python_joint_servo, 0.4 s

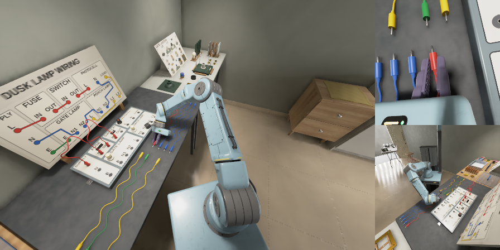R joints 9 67 41 89 -17 75 34, 489 242 14, -63 45 -63, 58 81 -1, 12. Torso joints 494. Base. Camera 15 165 678, 63 -17 -76, -26 -97 0
arm.servo_j([0.155, 1.162, 0.720, 1.554, -0.301, 1.316, 0.591])
arm.gripper.move(0.012)
torso.move(0.494)
base.move(0.000, 0.000, 0.000)

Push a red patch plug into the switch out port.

arm.servo_j([0.134, 1.113, 0.709, 1.568, -0.320, 1.313, 0.608])
arm.gripper.move(0.000)
